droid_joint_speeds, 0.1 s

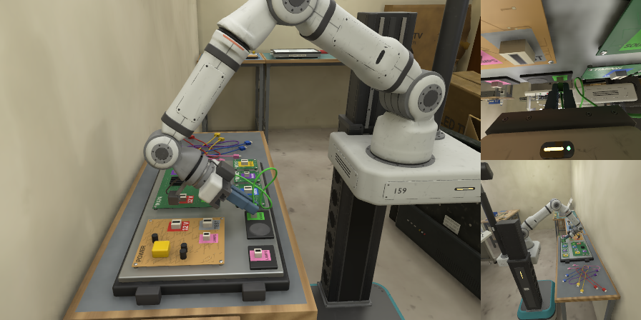R joints 74 53 90 13 88 9, 226 -396 69, 1 79 -61, -100 1 -1, 9. Torso joints 550. Base. Camera 873 -448 468, -91 4 -41, 5 100 -1

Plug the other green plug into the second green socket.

[0.00, 0.01, 0.00, 0.00, -0.01, 0.00, 1.00, 0.003, 0.000, 0.000, 0.00]
